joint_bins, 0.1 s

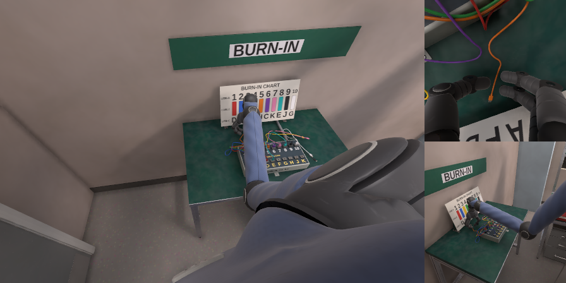R joints 18 12 36 79 -1 -100 -73, 688 -690 30, 2 2 -100, 81 59 2, 16, tips 0 -20 159, 15 19 160, -15 19 160. Torso joints 943. Base. Head -35 50. Camera 118 -52 954, 52 -36 -77, -57 -82 0

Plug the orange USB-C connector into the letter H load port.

129 128 128 126 128 129 128 28 128 128 128 128 128 128 128 128 128 128 128 128 128 128 128
